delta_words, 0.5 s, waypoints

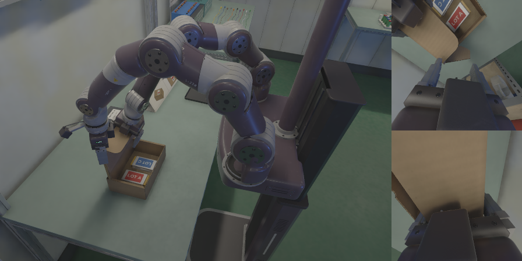R -244 734 734, -35 93 10, -90 -36 23, 94. L -271 646 578, -8 99 9, 31 11 -94, 70. Base. Camera 1679, 4 68 74, 100 -6 0

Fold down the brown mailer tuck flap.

R right 15 up 60 away 30 tipnear 3 ccw 4 tipright 13 close 4 L right 0 B500500500
